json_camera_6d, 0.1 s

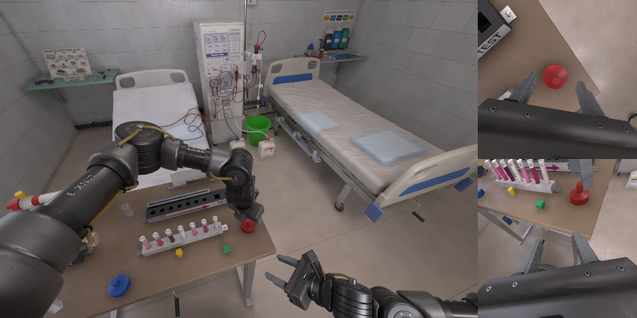R 110 325 558, -63 8 77, 64 -51 58, 54. L 35 212 677, 14 60 79, 84 34 -41, 70. Base. Camera 678, 0 -75 -66
{"right": {"position": [0.110, 0.325, 0.558], "rotation": [-0.438, -0.859, -0.266, 0.642, -0.506, 0.576], "gripper": 0.054}, "left": {"position": [0.035, 0.212, 0.677], "rotation": [0.518, -0.724, 0.455, 0.843, 0.343, -0.414], "gripper": 0.070}, "base": [0.000, 0.000, 0.000]}

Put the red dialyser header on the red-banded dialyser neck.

{"right": {"position": [0.110, 0.325, 0.558], "rotation": [-0.438, -0.859, -0.265, 0.642, -0.506, 0.576], "gripper": 0.054}, "left": {"position": [0.036, 0.216, 0.680], "rotation": [0.522, -0.705, 0.480, 0.844, 0.343, -0.413], "gripper": 0.070}, "base": [0.000, 0.000, 0.000]}
